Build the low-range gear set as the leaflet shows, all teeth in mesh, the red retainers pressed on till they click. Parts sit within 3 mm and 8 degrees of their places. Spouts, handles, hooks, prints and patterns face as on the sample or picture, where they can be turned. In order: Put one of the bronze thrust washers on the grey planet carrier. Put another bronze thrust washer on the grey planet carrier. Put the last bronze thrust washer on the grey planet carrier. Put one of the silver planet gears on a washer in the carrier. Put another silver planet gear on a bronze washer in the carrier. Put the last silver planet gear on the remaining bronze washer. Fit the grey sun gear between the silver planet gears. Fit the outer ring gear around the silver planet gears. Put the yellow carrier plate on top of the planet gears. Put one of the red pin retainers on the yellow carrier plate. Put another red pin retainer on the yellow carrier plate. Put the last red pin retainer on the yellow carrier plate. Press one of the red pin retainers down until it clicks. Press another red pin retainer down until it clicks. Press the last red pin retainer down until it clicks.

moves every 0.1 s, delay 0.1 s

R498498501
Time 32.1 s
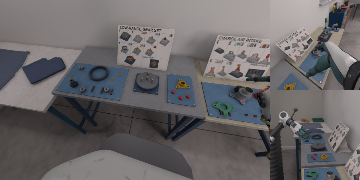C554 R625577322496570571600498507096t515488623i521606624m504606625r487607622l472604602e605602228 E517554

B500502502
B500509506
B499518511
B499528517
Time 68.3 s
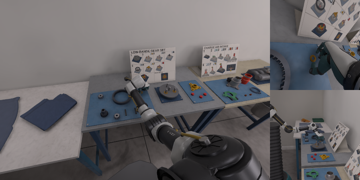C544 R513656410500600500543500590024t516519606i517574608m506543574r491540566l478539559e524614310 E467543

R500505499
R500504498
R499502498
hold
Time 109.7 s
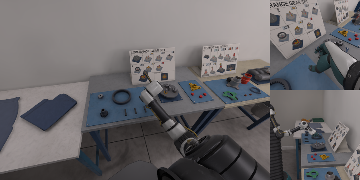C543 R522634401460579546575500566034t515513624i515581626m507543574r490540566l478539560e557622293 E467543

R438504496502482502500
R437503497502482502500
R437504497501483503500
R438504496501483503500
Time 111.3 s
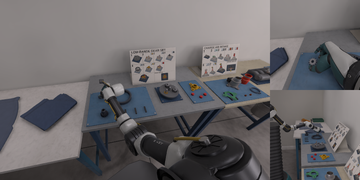C543 R434645395430571499499500600034t515513624i515581626m507543574r490540566l478539560e502615298 E467543

R497508498
hold
hold
hold
hold
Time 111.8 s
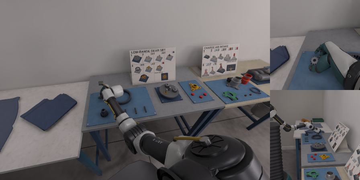C543 R433647395429571498498500600034t515513624i515581626m507543574r490540566l478539560e502615298 E467543

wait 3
R501503499
R501508499
R501510499
R500508499
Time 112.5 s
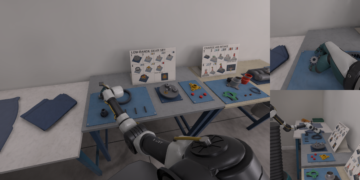C543 R433650395429571498498500600034t515513624i515581626m507543574r490540566l478539560e502615298 E467543

R500507499
R500506499
hold
R500500499
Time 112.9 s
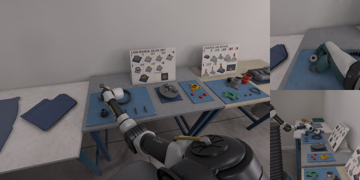C543 R433653395429571498498500600034t515513624i515581626m507543574r490540566l478539560e502615299 E467543

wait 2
Rt499505500i500495500
hold
Rt500504500i500494500
Rt500504500i500494500
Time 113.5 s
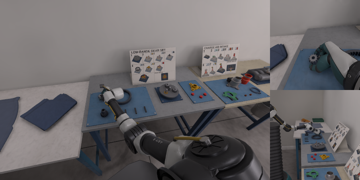C543 R433653395429571498498500600027t515517624i515576626m507543574r490540566l478539560e502615299 E467543

Rt500504500i500494500
Rt500504500i500493500
Rt500504500i500493500
Ri501494498r500501499
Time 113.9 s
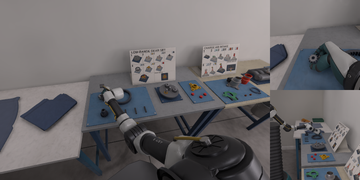C543 R433653395429571498498500600022t515520625i515571626m507543574r490540566l478539560e502615299 E467543

Rt501512498i502488497m500500498r500500498l500500498
Rt502520495i503481494m500500497r500500497l501500497
R500496499t502521495m500500497r500500497
R500492499t502521495i503479494m500500497r500500497l501501497
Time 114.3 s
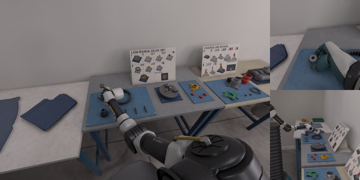C543 R433653395429571498498500600019t515522624i515569625m507543571r490540564l479539558e502615299 E467543

R500486499t501517496i502483495m500500497r500500497
R500481499t501510498i501489498m500500497r500500497l500500498
R499482498m500500497r500500497l500500498
R499487498t501512498i502488498m500500497l500500498
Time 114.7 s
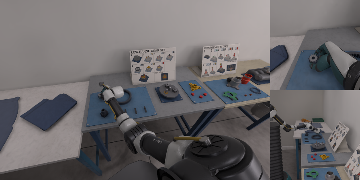C544 R433648395429571498498500600020t515521624i515569626m507543567r490540560l479540554e502615298 E467543

Rt501515497i502485496m500500497r500501498l500501498
R500497499t502517496i503483495r500501498l500501498
Rt502519495i503481494m500501498
R502497499500501500500t503523494i504478493r499501499l500501499
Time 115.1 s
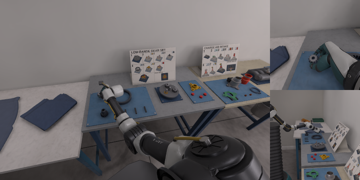C543 R433647395429571498498500600019t515521624i515568625m507543564r490541557l478541552e502615298 E467543

R510491498500505500500t502524494i503478493m500501499l500501499
R521485498500509500500t503524494r500501499
R536483498501516500500t503523494r500502499
R549485499501521500500
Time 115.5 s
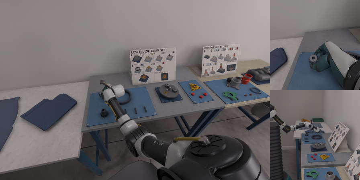C544 R440643396429571506508500600019t515522624i515568625m507545563r490542556l478542551e505618295 E467543

R558488498500525499500
R560489499500526499500
R560491499500528499500
R561492499500528500500
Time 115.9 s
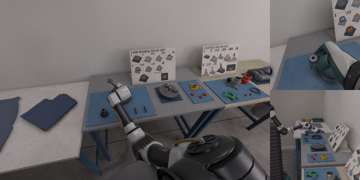C543 R462640397436571528540500592019t515522624i515568625m507545563r490543556l478542551e513625287 E467543

R560491499500528500500
R561491499500527500500
R561491499500528499500
R560492499500528499500
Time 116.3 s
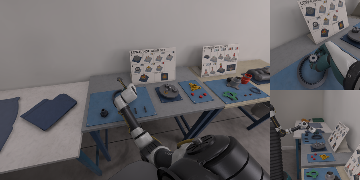C543 R485637397449571549569500572019t515522624i515568625m507545563r490543556l478542551e522628285 E467543

R560491500500528499500
R560491500499527499500
R560491501499528499500
R560491501499528499500
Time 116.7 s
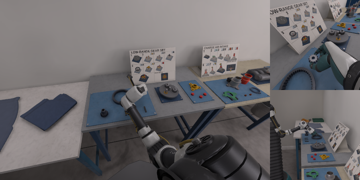C543 R505635398467572561588500548019t515522624i515568625m507545563r490543556l478542551e528628286 E467543

R560491501500528500500
R559491501500528500500
R559491501500528500500
R559491501499528499500
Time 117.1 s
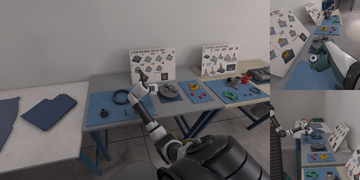C543 R531632399493572569600501509019t515522624i515568625m507545563r490543556l478542551e538625294 E467543

R557492502499526499500
R553493502499524499500
R546496501499521500500
R537500500500518500500
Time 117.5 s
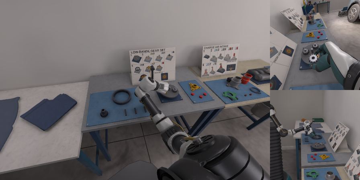C544 R553630400515573567597500478019t515522624i515568625m507545563r490543556l478542551e545620302 E467543

R523503500500512500500
R512504499
R504503499500502500500
R501502498
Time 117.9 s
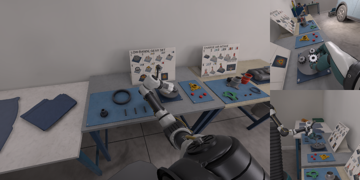C544 R559632400522573565594500467019t515522624i515568625m507545563r490543556l478542551e547618304 E467543

R500501499
R499500498
R499499499
hold
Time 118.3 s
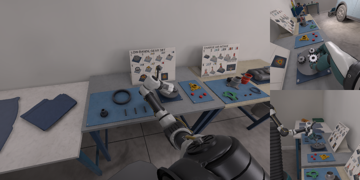C544 R559633400523573565594500467019t515522624i515568625m507545563r490543556l478542551e546618303 E467543

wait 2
R500498498497500501500
R500499499495499501500
R500500499495499501500
R500501499
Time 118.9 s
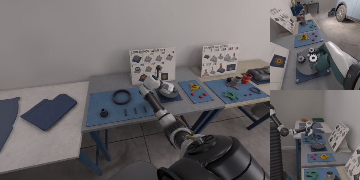C544 R559634400522575563595500467019t515522624i515568625m507545563r490543556l478542551e546618304 E467543

R500502498
R499503498t501523494
R499507498
R499510499
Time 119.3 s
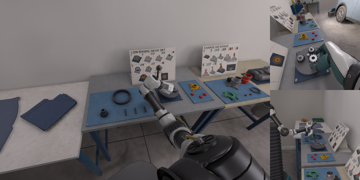C544 R559636400521576561595500468019t515522624i515568625m507545563r490543556l478542551e546618304 E467543

R500513499
R499512498
R500512498
R499510498
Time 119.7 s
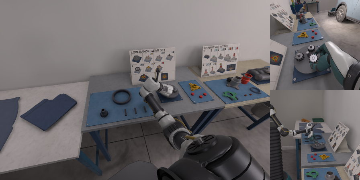C544 R560640400521576561595500468019t514522624i515568625m507545563r490543556l478542551e545618303 E467543

R499506498
hold
hold
hold
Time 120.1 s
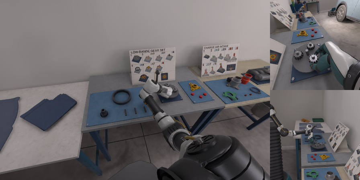C544 R559644400521576561595500468019t514522624i515568625m507545563r490543556l478542551e545619303 E467543

Rt501512498i502489498
R500497499t499500500i500499500
Rt500498500i500502500
R500497499t500496500i500503500
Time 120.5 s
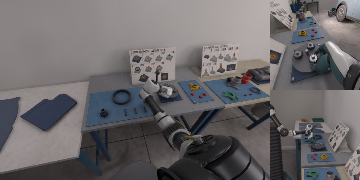C544 R559644400521576561595500468021t514521624i515569626m507545563r490543556l478542551e545619303 E467543

Rt500491500i500511500m500499503r500499502l500499501
R500496499t501490500i501513499m500500506r500497503l501497503
R500489499t501496500i501508500m500500506r500498506l500499504
R499480499i500501500m499500506r500499504l500499503
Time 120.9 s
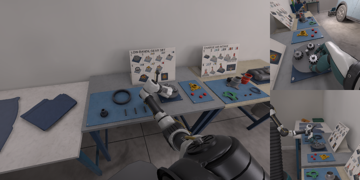C543 R560643401521576561595500468034t514512624i515580626m507544566r490541558l478540552e545619303 E467543

R499472499m499499505l500501504
R499471498t500501500r500500502
R500479498m500500502r500500502
R500489499r500500502l500500501
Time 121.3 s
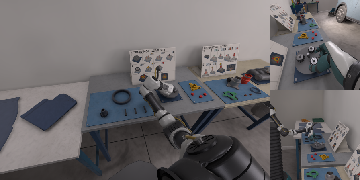C543 R559634400521576561595500468035t515512624i515581626m506543573r490540563l478540557e546617305 E467543

Rr500500502
Rr500500502
Rr500500502l501499501
Rt500499500i501501500m500500501
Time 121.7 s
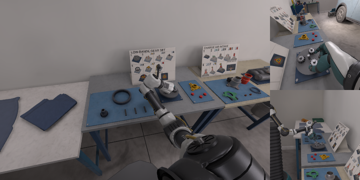C544 R560633401521576561595500468035t515513624i515581626m506544574r490540565l478540558e546617305 E467543

Rt500494501i502508501m500501512
Rt500486501i505514501m499514535
Rt500480499i506520499m499537546
Rt500482498i506514499m501557535
Ri504509498m501546515l500500501
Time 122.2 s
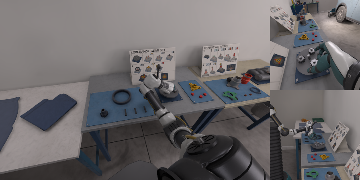C543 R559633401521576561595500468074t515495625i521600626m505568619r490540566l479539559e546617305 E467543

Rm501526501
hold
hold
R497499497500497500500t500516501i500489501m500488500
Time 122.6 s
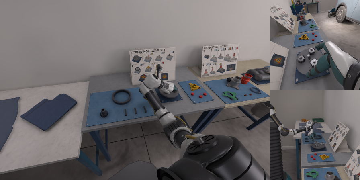C543 R559633401521576561595500468096t515488623i524606624m506605625r490540566l479539560e546617305 E467543

R493500495499493501500t500517501i500488501
R484497491497485501500t500514501i500488500m500488500
R475493489496477501500t500513500i500489500m500488500
R469492486494470500500t500515500i500488500m500488500
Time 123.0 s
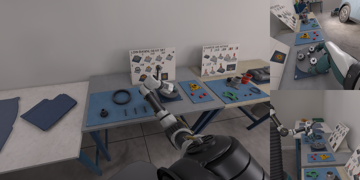C544 R556633399513578561598500480071t515505624i523591625m506591625r490540566l479539560e549619300 E467543

R467494485494468500500t500513500i500489500m500488500
R467496485493467500500t500503500i500489500m500489500
R466498486494467499500t500502500i500495500m500495500
R466498487494467498500t500502500i500495500m500496500
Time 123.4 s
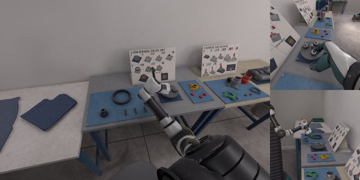C543 R544632394491582556599500516044t515518624i523578626m506577625r490540566l479539560e554622295 E467543

R465499487494467498500t500499500i500499500m501500500
R465498487494467497500t501506499i500495499m500495499r500500499l500500499
R465499487495468497500t500501500i500499500m500499500r499500500l501500500
R465498487495467496500t500508499i500496499m500496499r500500499l500500499
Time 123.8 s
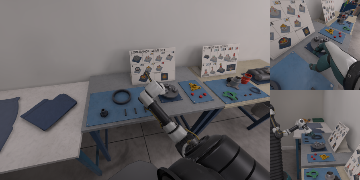C543 R529632388471587539580500559036t515521624i523572625m506572625r490540566l478539559e559623289 E467543

R464499487496467495500t500499500i500501500m500501500r500500501l500499500
R464498487496467495500
R463499487497468495500
R464498488497468494500l501500500
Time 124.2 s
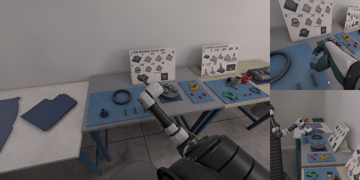C543 R517632383464591523553500585035t515522624i523572625m506572625r490540566l478539559e559623288 E467543

R463498488498468494500
R463498487499467494500
R462499487499467494500
R462499486500467494500
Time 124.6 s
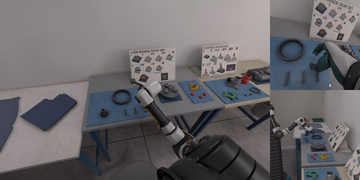C543 R504632378466594505514500599037t515521624i523573625m506573625r490540567l479539559e554624290 E467543

R462499486501468494500
R463499486502468494500
R462499486502467494500
R462499486503467494500
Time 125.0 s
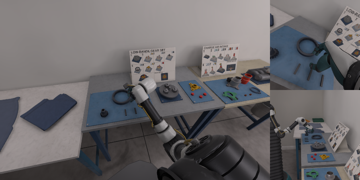C543 R490633373474596493472500596037t515521624i523573625m506573625r490540567l479539559e544625291 E467543

R461499485503467494500
R462499485504467495500
R462498484504467495500
R463499484505467496500
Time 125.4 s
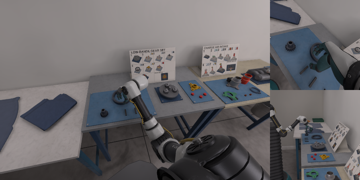C543 R475633367487598488431500572037t515521624i523573625m506573625r490540567l479539559e527625294 E467543

R462499484505467496500
R463499484506468497500
R463499484506468498500
R465500484506469499500
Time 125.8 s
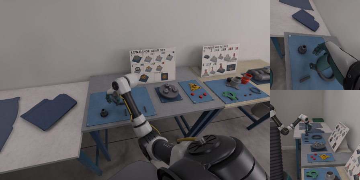C543 R461633361497600491407500537037t515521624i523573625m506573625r490540567l479539559e512621295 E467543

R467502485506471499500
R473504487505475499500
R478507489505480500500
R486509492503487500500r500500499
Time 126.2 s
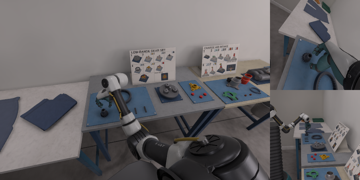C543 R451635357500600497400500505037t515521624i523573625m506573625r490540567l479539559e504618294 E467543

R492510495502493500500
R497506498501497500500
hold
hold
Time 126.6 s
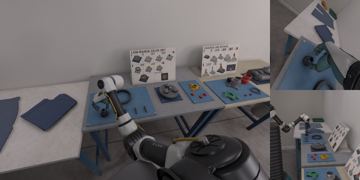C543 R447638356500600500400500492037t515521624i523573625m506573625r490540566l479539559e501618293 E467543

R500499498
hold
R500502499
R500507499
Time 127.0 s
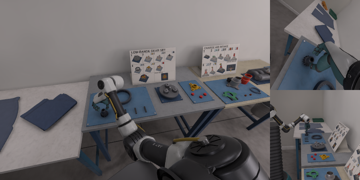C543 R447639355500600500400500492037t515521624i523573625m506573625r490540566l479539559e502618293 E467543

R501511499
R501510499
R500509499
R500508499
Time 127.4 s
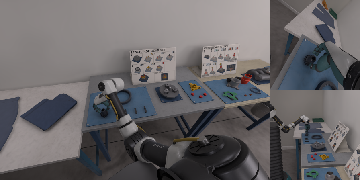C543 R448643356500600500400500492037t515521624i523573625m506573625r490540566l479539559e502618293 E467543

R500506499
R500502499
hold
hold
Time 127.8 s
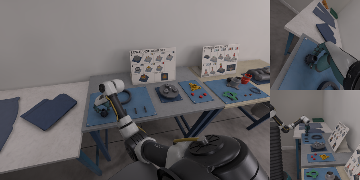C543 R448645356500600500400500492037t515521624i523573625m506573625r490540566l479539559e503619292 E467543

Rt500504500i500496500m500496500
hold
Rt500504500i500496500m500496500
Rt500503500i500496500m500496500
Rt500503500i500496500m500496500
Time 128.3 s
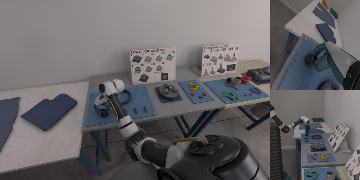C543 R448645356500600500400500492027t515525624i523568625m506568625r490540566l479539559e503619292 E467543

Rt500503500i500496500m500496500
Rt500503500i500496500m500496500
Rt500503500i500498500m500496500
Rt499500500i500499500m500501500
Rt500511497i499495498m500496498r500500499l500501499
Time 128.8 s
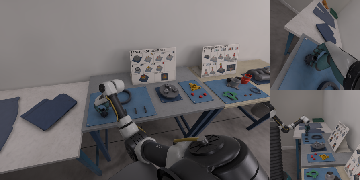C543 R448645356500600500400500492022t515527624i524564625m506564625r490540566l479539559e503619292 E467543

Rt502521493i499490497m500491496r500500497l500500498
Rt503527490i498487496m499488495l501500497
Rr500500497l501500497
R499495498t503526491i498486496m499487495r500500497
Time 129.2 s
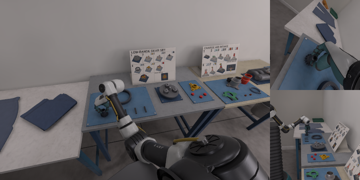C543 R448645356500600500400500492018t515530623i524563625m506563624r490540563l479539557e503619292 E467543

R499490498i498486495m500488495r500500497l500500498
R499483499r500500497l500500498
R500479499
R500483499t503526490r500501497l500501498
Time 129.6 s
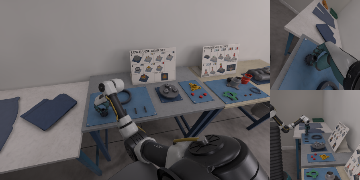C543 R448642356500600500400500493018t515530624i524563625m506563625r490540560l479539554e502618293 E467543

R500490498
hold
Rr500501499l500501499
hold
